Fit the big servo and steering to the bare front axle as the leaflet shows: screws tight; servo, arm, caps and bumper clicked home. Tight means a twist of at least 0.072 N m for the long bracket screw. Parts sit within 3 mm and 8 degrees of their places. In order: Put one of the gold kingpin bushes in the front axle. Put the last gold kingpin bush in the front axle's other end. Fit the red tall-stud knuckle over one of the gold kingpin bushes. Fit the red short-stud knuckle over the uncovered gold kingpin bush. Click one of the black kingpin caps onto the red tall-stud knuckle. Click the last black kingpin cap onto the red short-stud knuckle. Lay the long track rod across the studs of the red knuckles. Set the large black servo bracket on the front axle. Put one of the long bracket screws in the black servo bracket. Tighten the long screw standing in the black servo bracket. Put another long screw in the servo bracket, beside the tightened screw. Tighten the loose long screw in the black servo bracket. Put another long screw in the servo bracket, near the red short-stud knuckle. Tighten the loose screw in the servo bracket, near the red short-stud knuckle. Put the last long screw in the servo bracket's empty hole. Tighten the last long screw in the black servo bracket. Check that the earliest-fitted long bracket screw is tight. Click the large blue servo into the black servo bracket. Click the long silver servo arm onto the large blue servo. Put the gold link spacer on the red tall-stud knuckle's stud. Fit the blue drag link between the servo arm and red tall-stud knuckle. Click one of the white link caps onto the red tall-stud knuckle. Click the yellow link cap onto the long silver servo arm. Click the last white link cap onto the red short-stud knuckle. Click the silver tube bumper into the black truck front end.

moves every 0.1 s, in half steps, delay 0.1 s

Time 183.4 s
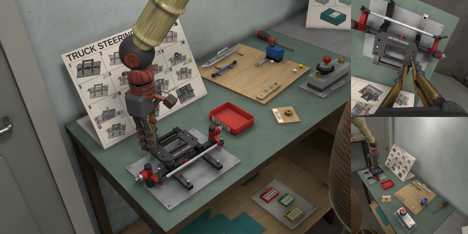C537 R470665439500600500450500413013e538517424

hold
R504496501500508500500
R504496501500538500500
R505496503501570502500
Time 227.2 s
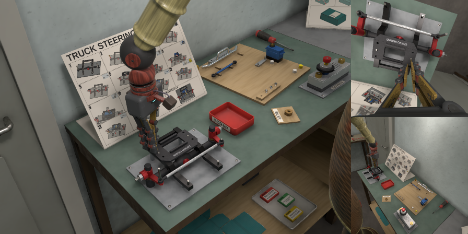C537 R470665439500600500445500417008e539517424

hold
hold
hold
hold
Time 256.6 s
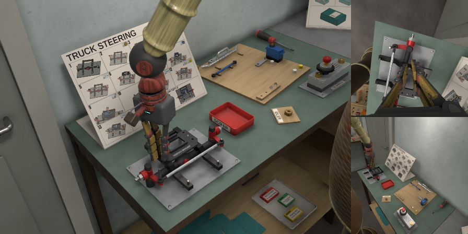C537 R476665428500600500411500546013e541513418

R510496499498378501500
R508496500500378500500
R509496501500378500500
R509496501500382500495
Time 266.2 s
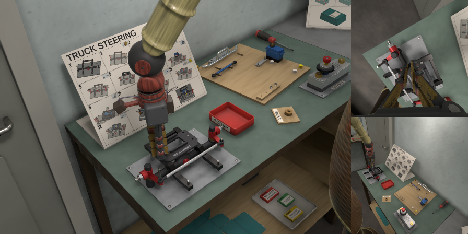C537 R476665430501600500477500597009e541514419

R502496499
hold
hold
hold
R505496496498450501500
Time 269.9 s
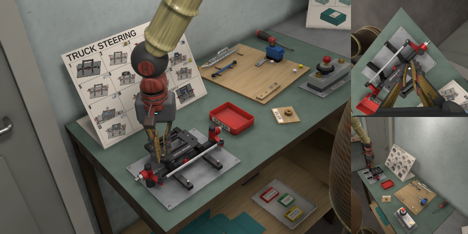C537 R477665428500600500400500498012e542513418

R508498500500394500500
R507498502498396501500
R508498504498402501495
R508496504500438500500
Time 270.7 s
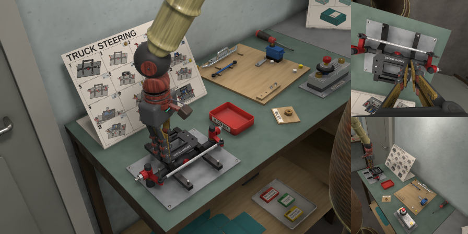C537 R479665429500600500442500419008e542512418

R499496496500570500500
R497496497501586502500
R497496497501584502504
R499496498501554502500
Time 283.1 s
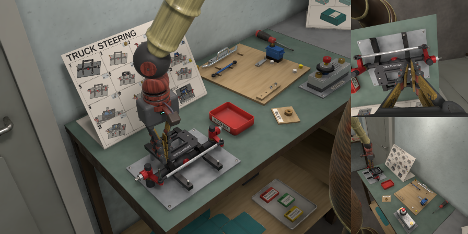C537 R478665428500600500411500455008e542512418

R502496499500516500500
R504496501500466500500
R507496502498428501500
R509496501499412503500
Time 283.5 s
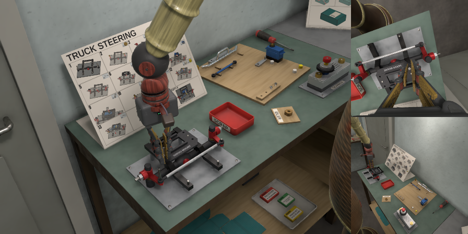C537 R478665428500600500416500446012e542512418

R507496502501416502495
R505496503500446500500
hold
hold
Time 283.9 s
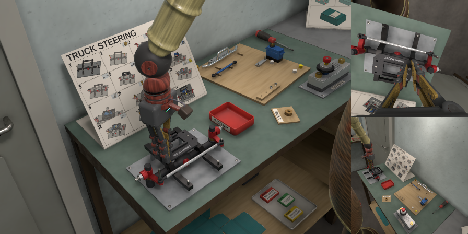C537 R479665429500600500443500418012e542512418

R502496499500508500500
R501496497500538500500
R501496496501568502500
R499496496503586501500
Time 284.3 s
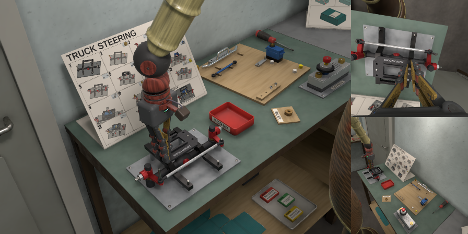C537 R479665429500600500430500429008e542512419

R499496496500584500505
R499496498500554500500
R502496499500516500500
R504496501500466500500
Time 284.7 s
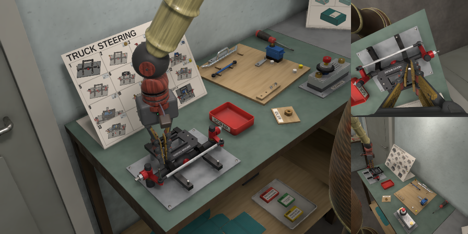C537 R478665428500600500405500469008e542512418

R507496502498428501500
R508496504498412501500
R508498504500416500495
R506496500501446502500
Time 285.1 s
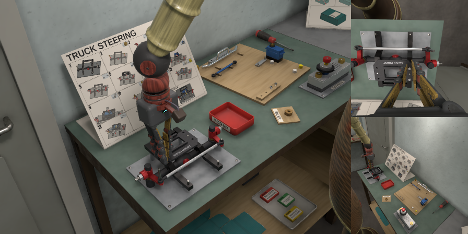C537 R479665429500600500431500428013e542512419

hold
R504496499
R502496499500508500500
R500496500500538500500
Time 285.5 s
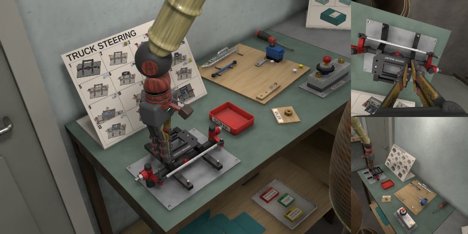C537 R479665429500600500443500418009e542512418

R499496498500568500497
R497496497500586500500
R497496499500584500505
R500496500500554500500
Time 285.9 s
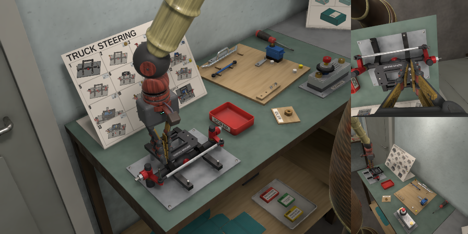C537 R478665428500600500411500455008e542512418

R503496501501516502500
R505496503501468502500
R507496502500428500500
R507496502500410500500
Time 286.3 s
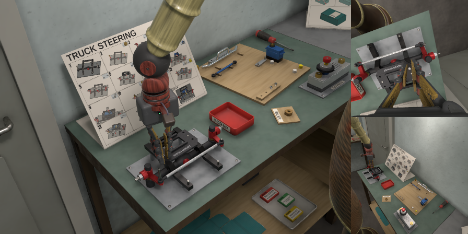C537 R478665429500600500411500454013e542512418

R507496502500414500495
R506496500500446500500
hold
hold
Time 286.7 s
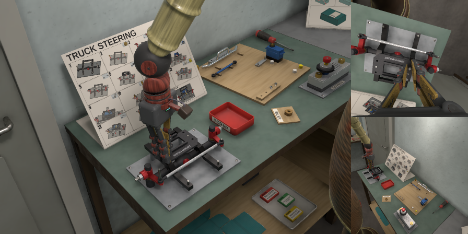C537 R479665429500600500444500417012e542512419

R502496499501508502500
R502496499501538502500
R499496498500570500497
R497496497500586500500
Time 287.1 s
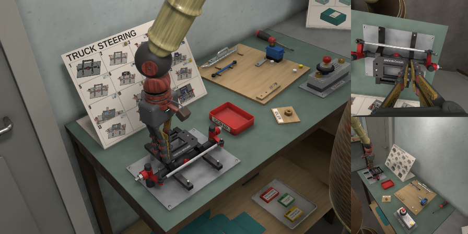C537 R479665428500600500424500435008e542512418

R497496499500584500505
R500496500500554500500
R503496501500516500500
R505496503501466502500
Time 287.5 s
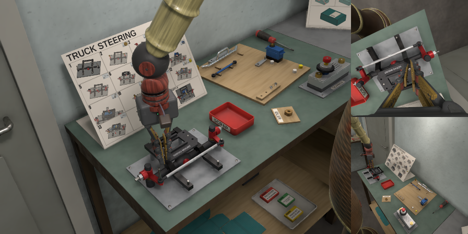C537 R478665428500600500405500469008e542513418

R507496502501428502500
R509496501500412500500
R506496500500416500500
R504496501500446500500
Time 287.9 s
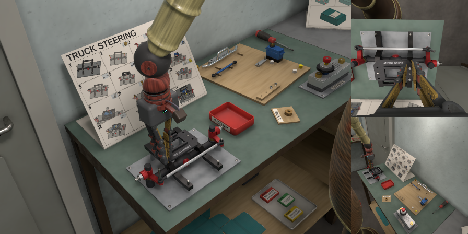C537 R479665429500600500431500428013e542512418

hold
R504496501500496500500
hold
hold
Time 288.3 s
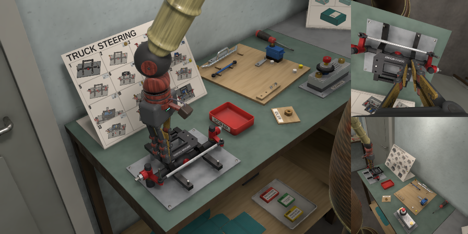C537 R479665429500600500444500417013e542512419

R504496499500502500495
hold
R502496499500502500500
R502496499500508500500
R501496497500536500500
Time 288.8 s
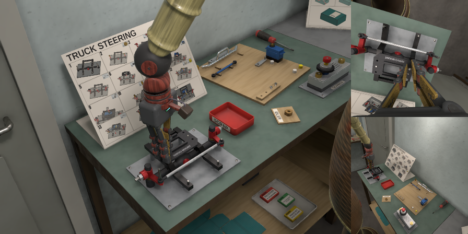C537 R479665429500600500443500418013e542512419

R499496496500568500500
R499496496501586502500
R499496498501584502504
R499496498500554500500
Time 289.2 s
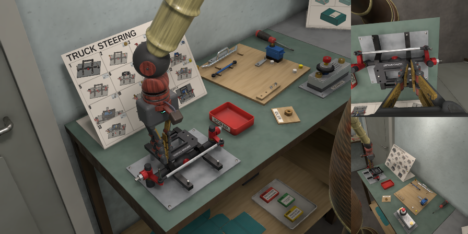C537 R478665428500600500415500448008e542512418

R502496499500516500500
R504496501500468500500
R507496502500428500500
R508496504500410500500
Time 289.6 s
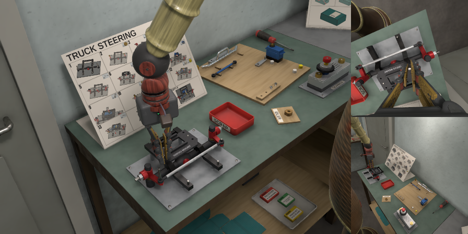C537 R478665428500600500408500460010e542512418

R507498502500416500495
R506496500500448500500
R504496499500480500500
hold
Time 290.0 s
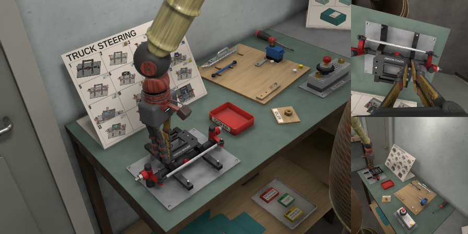C537 R479665429500600500442500418012e542512418

R502496499501508502500
R502496499501538502500
R499496498500568500500
R499496498500586500500
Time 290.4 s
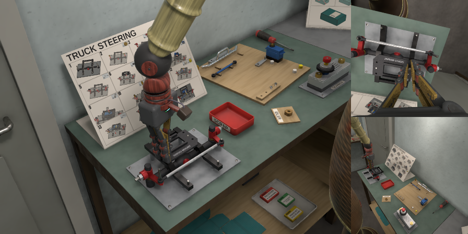C537 R479665429500600500435500424008e542512418

R497496499500584500505
R500496500501554502500
R503496501501516502500
R504496501500468500500
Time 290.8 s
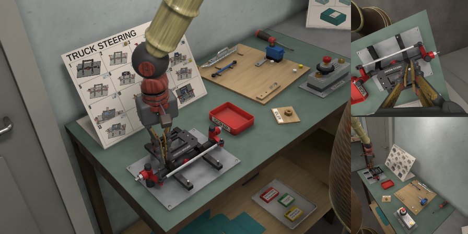C537 R478665428500600500405500468008e542512418

R506498500500430500500
R506496500500412500500
R509496501500414500495
R507496502498446501500
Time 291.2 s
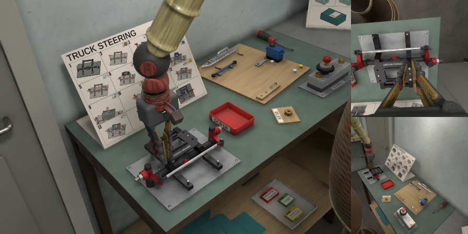C537 R479665429500600500425500434013e542512418

hold
hold
R502496499502506499500
R501496497502536499500
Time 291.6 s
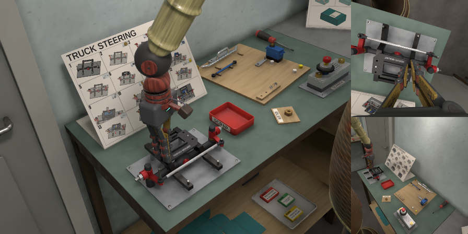C537 R479665429500600499443500418008e542512419

R499496498500570500500
R499496498501586502497
R497496499501584502504
R500496500500556500500
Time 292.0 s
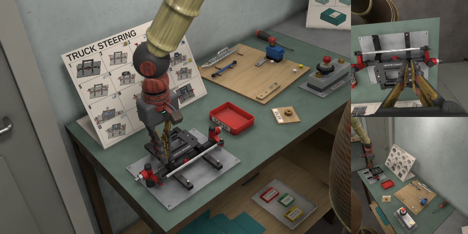C537 R478665428500600500415500447008e542512418

R503496501500516500500
R505496503501466502500
R507496502501428502500
R509496501500412500500
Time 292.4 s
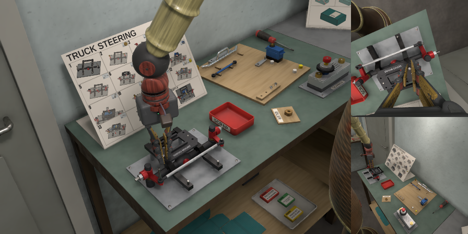C537 R478665429500600500408500460012e542512418

R507496502500416500495
R504496501500446500500
hold
hold
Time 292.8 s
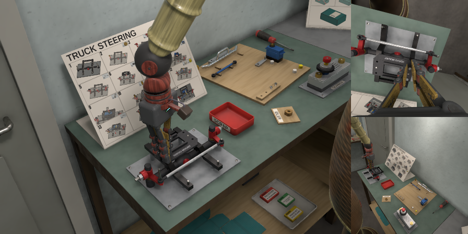C537 R479665429500600500442500418012e542512419

R504496499500508500500
R501496497500538500500
R501496497500570500500
R499496496500586500500
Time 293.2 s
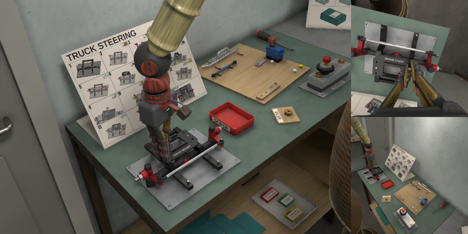C537 R479665429500600500430500429008e542512418

R499496498500584500505
R500496500500554500500
R502496499501516502500
R506496500501466502500
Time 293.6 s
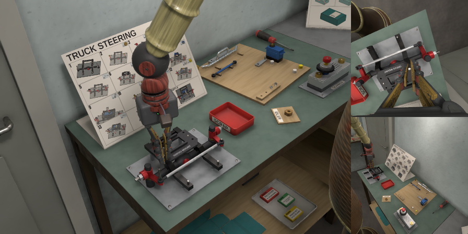C537 R478665428500600500405500468008e542513418

R509496501500428500500
R507496502500412500500
R505496503500416500495
R504496501500446500500
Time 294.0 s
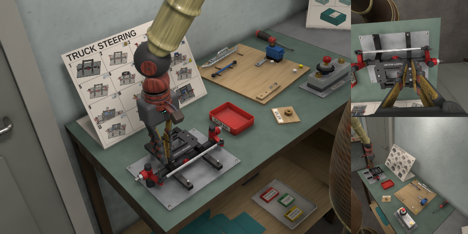C537 R479665429500600500425500433013e542512418

R504496501
hold
R504496499500508500500
R502496499500538500500
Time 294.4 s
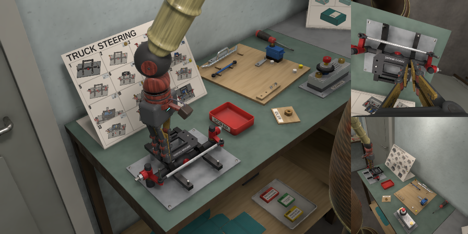C537 R479665429500600500443500418008e542512418

R501496497500568500500
R499496498500586500497
R499496498500586500505
R500496500501556502500
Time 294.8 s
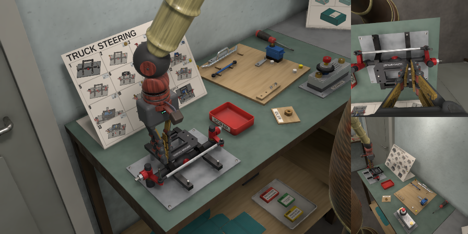C537 R478665428500600500415500447008e542512418

R502496499501516502500
R504496501500466500500
R507496502500430500500
R507496502500412500500
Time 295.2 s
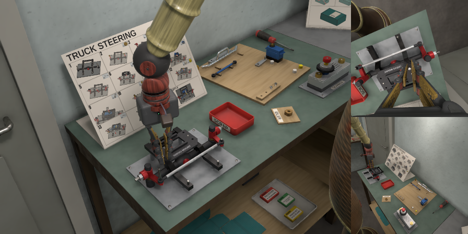C537 R478665428500600500408500460013e542512418

R507496502500414500500
R504496501500446500500
R504496501501480502500
hold
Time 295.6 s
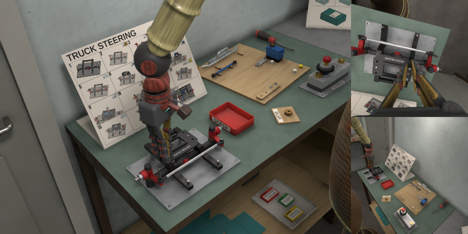C537 R479665429500600500443500418013e542512419

hold
R504496499500502500495
hold
hold
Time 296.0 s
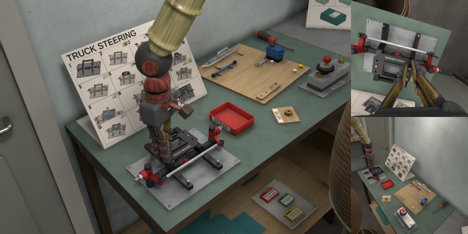C537 R479665429500600500444500417013e542512419

R502496499500508500500
R501496497500536500500
R499496498500568500500
R499496498500586500500
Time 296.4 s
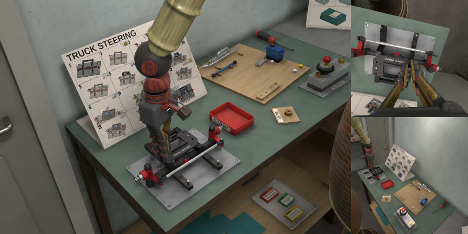C537 R479665429500600500435500424008e542512418

R497496499500584500504
R500496500500554500500
R503496501500516500500
R505496503501468502500
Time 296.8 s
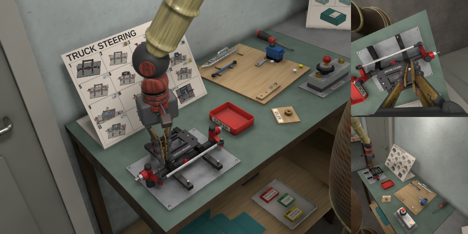C537 R478665428500600500405500468008e542512418

R507496502501430502500
R508496500500412500500
R506496500500414500495
R504496501500446500500
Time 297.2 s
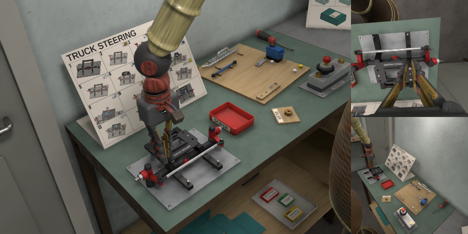C537 R479665429500600500425500433012e542512418

hold
hold
R502496499500508500500
R502496499500536500500
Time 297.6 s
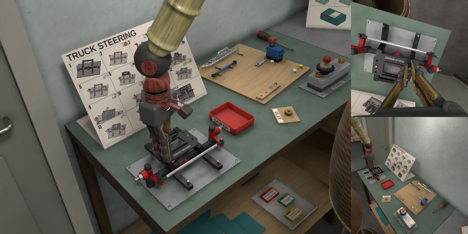C537 R479665429500600500443500418008e542512418

R499496498500568500500
R499496498501586502500
R499496498503584501505
R500496500500554500500
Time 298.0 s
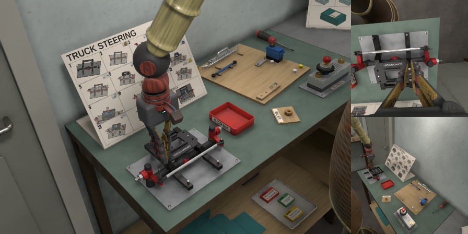C537 R478665428500600500415500448008e542512418

R503496501500516500500
R505496503500468500500
R507496502501430502500
R509498501500412500500
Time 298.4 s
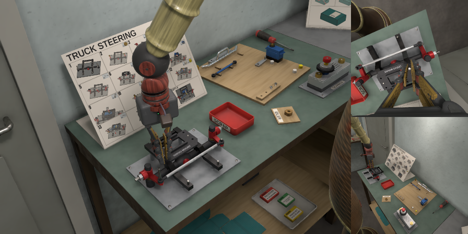C537 R478665428500600500408500460011e542512418

R507496502500414500495
R504496501500446500500
hold
hold
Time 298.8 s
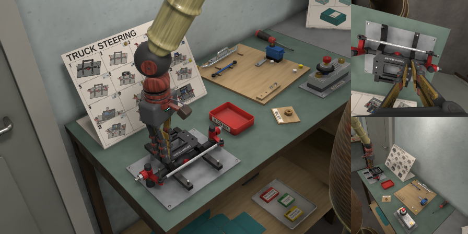C537 R479665429500600500442500418013e542512419

R502496499500506500500
R501496497500536500500
R501496497500570500500
R499496498501586502500
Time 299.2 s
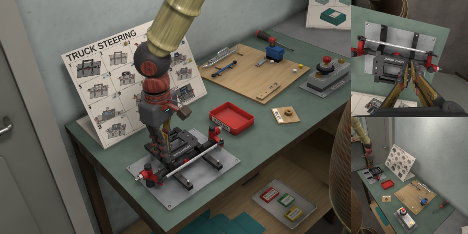C537 R479665429500600500435500424008e542512418

R499496498501584502505
R500496500500556500500
R503496501500516500500
R504496501500466500500
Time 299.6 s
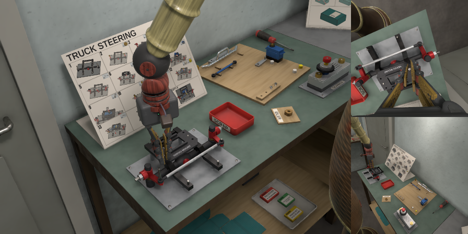C537 R478665428500600500405500468009e542513418

R508496500500428500500
R509496501500412500500
R507496502500416500494
R504496501500446500500
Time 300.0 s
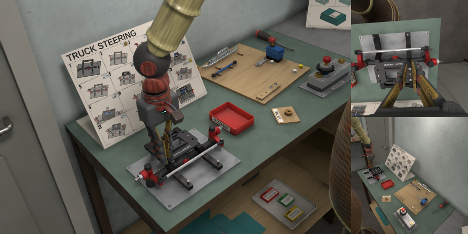C537 R479665429500600500426500433013e542512418

hold
hold
R502496499501508502500
R502496499501538502500
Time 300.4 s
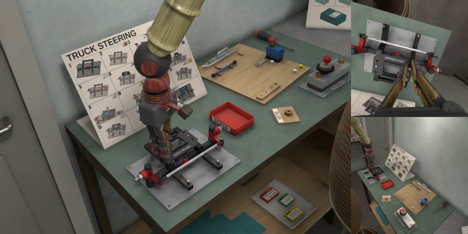C537 R479665429501600500443500418012e542512418

R501496497500570500500
R499496498500586500500
R499496498500584500505
R500496500500554500500
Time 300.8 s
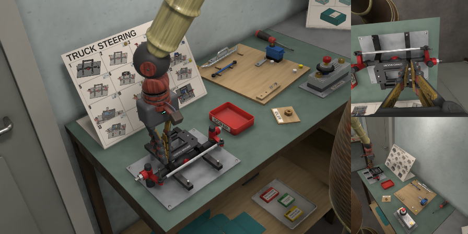C537 R478665428500600500411500454008e542512418

R503496501500516500500
R505496503501468502500
R508496504501428502500
R509496501500410500500
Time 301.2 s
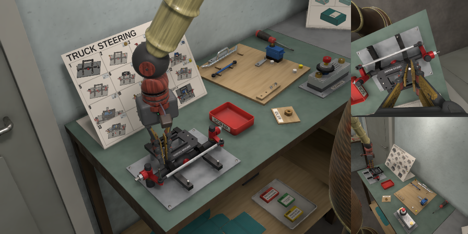C537 R478665428500600500408500460012e542512418

R506496500500414500495
R504496501500448500500
R504496501500482500500
hold
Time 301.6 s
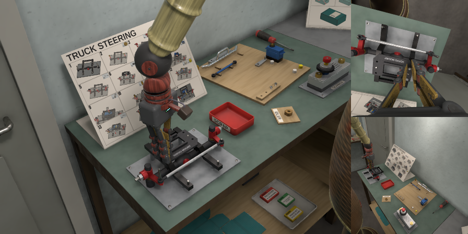C537 R479665429500600500442500418013e542512418

R502496499500506500500
R502496499500538500500
R501496497500570500500
R499496498500586500497
